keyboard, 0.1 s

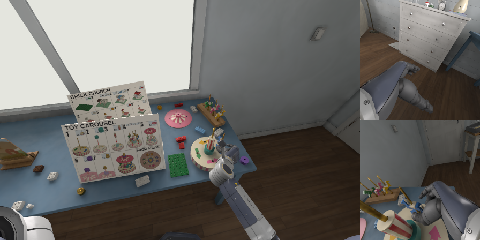R 226 611 418, -16 57 80, 98 1 19, 27, tips 15 17 124, 15 75 125, 7 44 69, -10 41 62, -22 40 55. L -437 843 -44, -65 65 41, 54 0 84, 96, tips 15 12 123, 21 -106 124, 4 -106 125, -13 -107 122, -28 -104 102. Base. Head 3 45. Camera 1471, 0 71 71, 100 0 0

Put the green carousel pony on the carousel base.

R> x1 middle 0 0 1
